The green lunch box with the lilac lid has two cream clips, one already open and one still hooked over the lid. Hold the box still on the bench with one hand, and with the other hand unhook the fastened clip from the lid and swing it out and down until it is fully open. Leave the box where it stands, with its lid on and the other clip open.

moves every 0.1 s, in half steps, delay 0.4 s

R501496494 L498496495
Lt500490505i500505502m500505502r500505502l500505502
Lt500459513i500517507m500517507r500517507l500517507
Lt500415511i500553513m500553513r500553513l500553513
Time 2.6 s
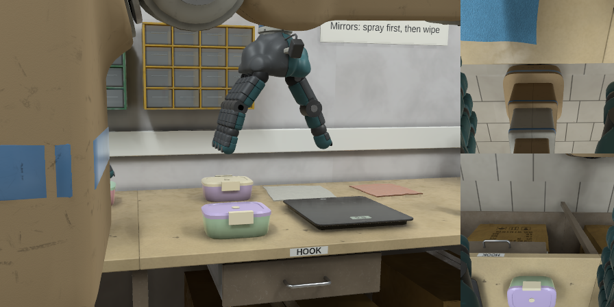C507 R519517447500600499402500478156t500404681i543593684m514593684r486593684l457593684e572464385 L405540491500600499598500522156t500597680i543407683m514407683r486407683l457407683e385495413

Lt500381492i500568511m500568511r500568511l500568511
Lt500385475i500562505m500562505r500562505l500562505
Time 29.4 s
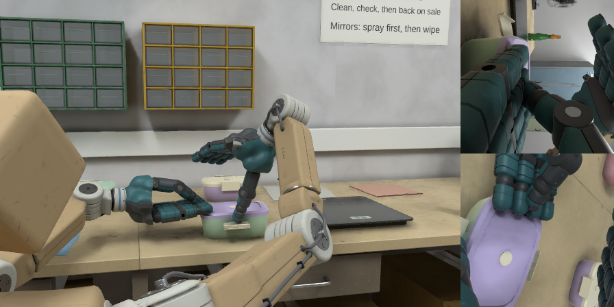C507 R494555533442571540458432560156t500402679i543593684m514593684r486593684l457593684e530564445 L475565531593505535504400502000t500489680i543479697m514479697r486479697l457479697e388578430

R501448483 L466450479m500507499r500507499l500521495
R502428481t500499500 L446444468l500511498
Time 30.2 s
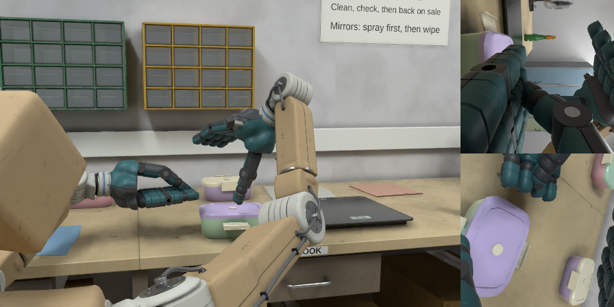C507 R495538529442571540458432560156t500404681i543593684m514593684r486593684l457593684e525550446 L463552527593506536505400502000t500487680i543476697m514476697r486476697l457476697e379584430

L500498496m500507499
hold
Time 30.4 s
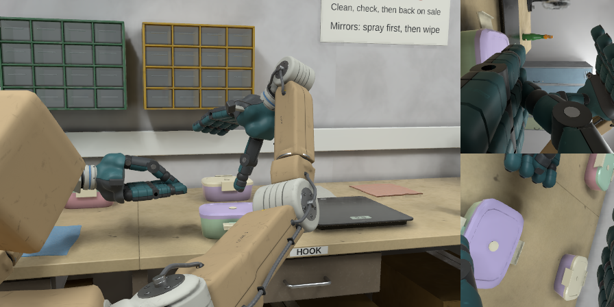C507 R496533527442571540458432560156t500404681i543593684m514593684r486593684l457593684e525547446 L458549525593506536505400502000t500487680i543476697m514476697r486476697l457476697e377585430

hold
hold
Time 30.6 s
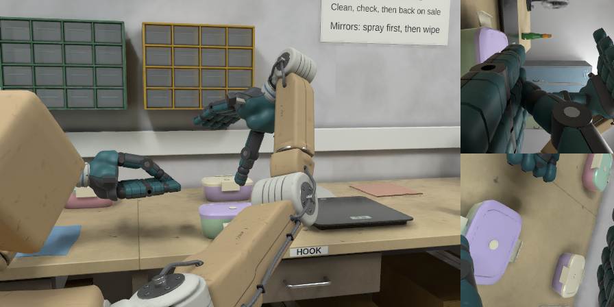C507 R496530525442571540458432560156t500404681i543593684m514593684r486593684l457593684e524545446 L456548524593505536505400502000t500487680i543476697m514476697r486476697l457476697e375585430

hold
Lm500506499
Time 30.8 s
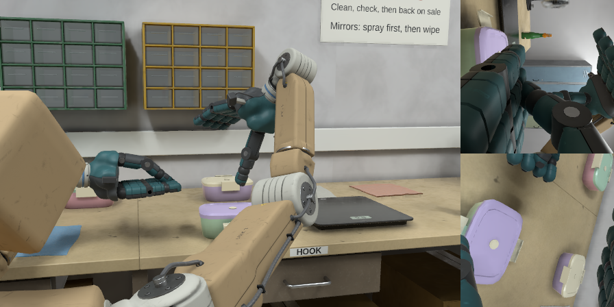C507 R496531526442571540458432560156t500404681i543593684m514593684r486593684l457593684e524545446 L456548524593505536505400502000t500487680i543476697m514476697r486476697l457476697e376585431

Lr500506499
R498498495 Lm500507499r500507499
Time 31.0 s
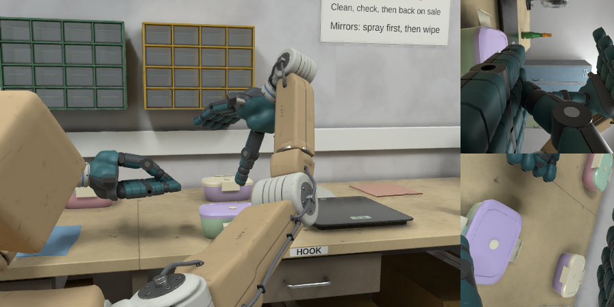C507 R496530526442571540458432560156t500404681i543593684m514593684r486593684l457593684e524545446 L456548524593505535505400502000t500487680i543476697m514476697r486476697l457476697e375585430

Lm500509499r500509499
Lm500510499r500510499
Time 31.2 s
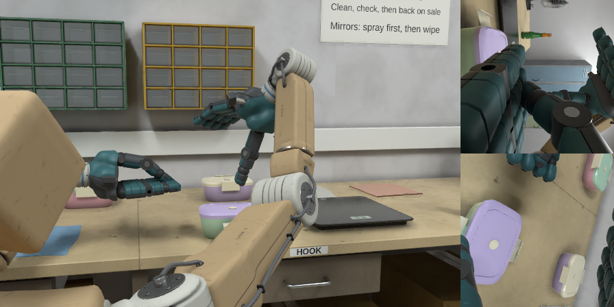C507 R496530526442571540458432560156t500404681i543593684m514593684r486593684l457593684e524545446 L456548524593505535505400502000t500487680i543476697m514476697r486476697l457476697e375585430

hold
Lm500507499r500507499
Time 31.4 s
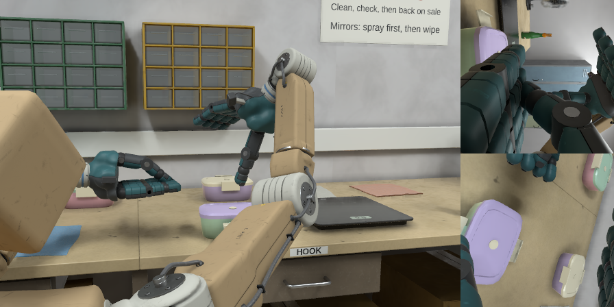C507 R496530526442571540458432560156t500404681i543593684m514593684r486593684l457593684e524546446 L456548524593505535505400502000t500486679i543476697m514476697r486476697l457476697e375585430

Lm500508499
hold
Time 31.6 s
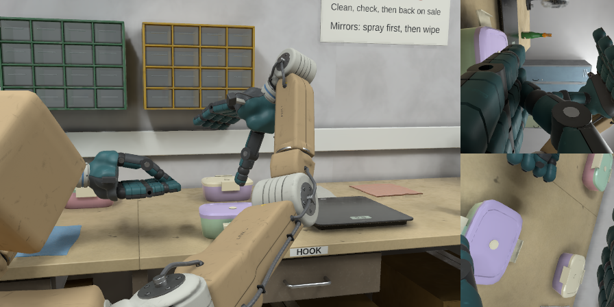C507 R496531526442571540458432560156t500404681i543593684m514593684r486593684l457593684e525546446 L456548524593505535505400502000t500486679i543476697m514476697r486476697l457476697e375585430

hold
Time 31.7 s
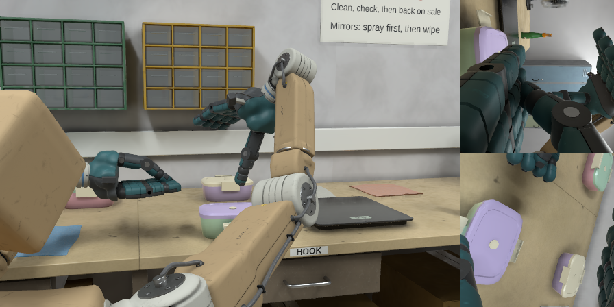C507 R496531526442571540458432560156t500404681i543593684m514593684r486593684l457593684e525546446 L456548524593505535505400502000t500486679i543476697m514476697r486476697l457476697e375585430

Lm500507499
hold
hold
hold
hold
hold
hold
hold
hold
hold
hold
hold
hold
Lr500506499
Lm500506499
hold
hold
Lm500512498r500512498
Lm500509499r500509499
hold
Lm500509499r500509499
Lm500508499r500508499
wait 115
done
